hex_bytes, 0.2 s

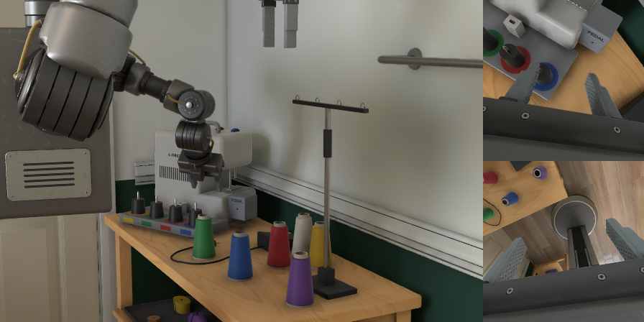R 68 5 1311, 0 100 0, 27 0 -96, 110. L -93 393 1908, 13 74 66, 96 8 -27, 63. Base. Camera 544, 0 17 99, 100 0 0

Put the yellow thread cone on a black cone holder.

8008008008008008000007E19A572370E73A9856C8800800800
